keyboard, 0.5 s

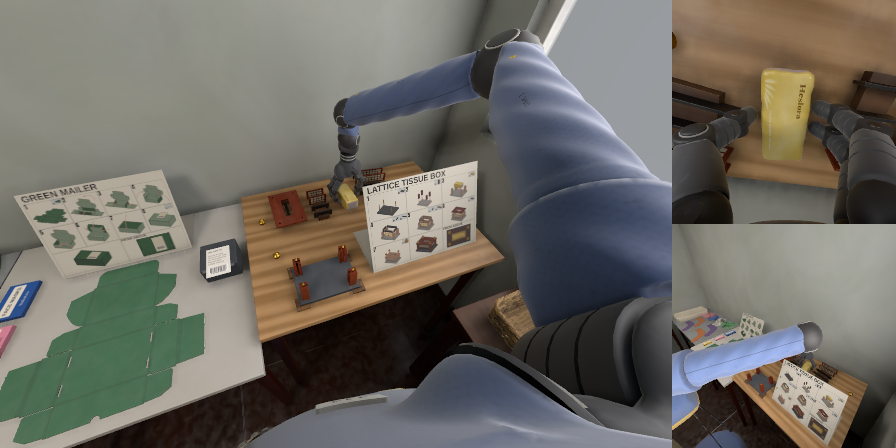R 44 718 810, 0 100 0, -91 0 -43, 70, tips 0 -47 176, 15 45 178, -15 45 178. Base. Head -19 48. Camera 1587, 0 75 67, 100 0 0

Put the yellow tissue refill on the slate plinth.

> x18 thumb 0 10 0 index 0 -10 0 middle 0 -10 0
